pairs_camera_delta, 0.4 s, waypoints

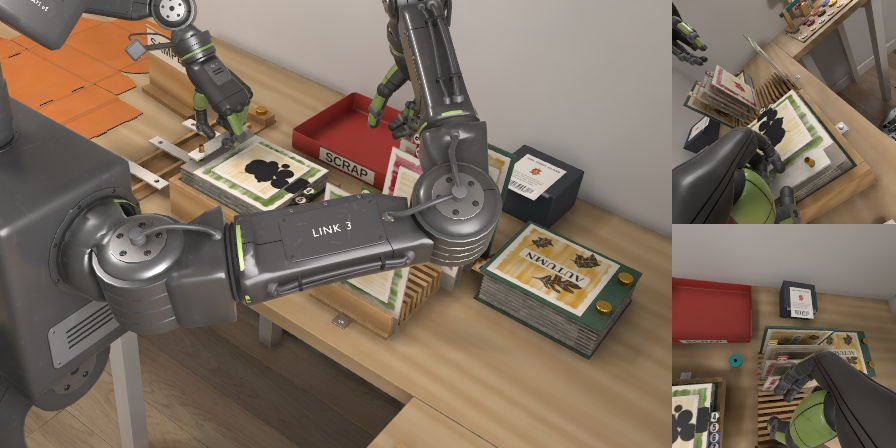R 71 -141 1168, -52 66 55, 81 17 56, 24, tips 15 27 124, 23 66 126, 6 66 125, -10 41 66, -21 39 59. L -189 -131 1361, -6 78 62, -79 -41 45, 9, tips 18 -30 107, 18 -62 109, 7 -45 63, -10 -43 56, -22 -42 51. Base. Camera 1632, 7 -78 -62

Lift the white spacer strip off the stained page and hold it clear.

R: position x=-49 y=-9 z=+17 rotation rx=-4.3 ry=+6.0 rz=+32.0 grip=-1 thumb thumb_x=+0 thumb_y=+0 thumb_z=+0 index index_x=+0 index_y=+1 index_z=+0 middle middle_x=+0 middle_y=+0 middle_z=+0 ring ring_x=+0 ring_y=-1 ring_z=+0 little little_x=+0 little_y=+0 little_z=+0 | L: position x=+0 y=+1 z=+0 grip=-9 thumb thumb_x=+0 thumb_y=-6 thumb_z=-3 index index_x=+1 index_y=+8 index_z=-4 middle middle_x=+0 middle_y=+1 middle_z=+0 ring ring_x=+0 ring_y=+1 ring_z=+0 little little_x=+0 little_y=+0 little_z=+0 | base forward=+0 left=+0 turn_left=+0.0
